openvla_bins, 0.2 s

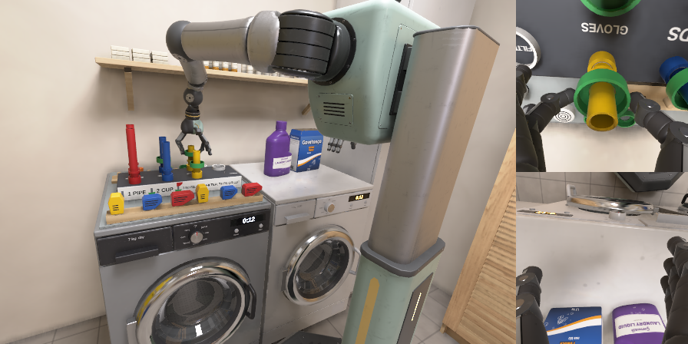R 387 -112 1097, -6 95 30, -80 13 -58, 126, tips 0 -75 145, 23 74 147, 0 74 147, -23 74 147. L -293 -93 1072, -15 89 43, -89 7 -45, 53, tips 0 36 145, 23 -78 145, 0 -34 147, -23 -78 145. Base. Camera 409, 6 -95 -30

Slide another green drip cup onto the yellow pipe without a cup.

128 128 128 128 128 128 255 128 128 128 128 128 128 128 128 128 128 128 128 127 138 132 128 128 128 76 128 129 128 128 128 128 128 127 128 128 128 128 128 128 128
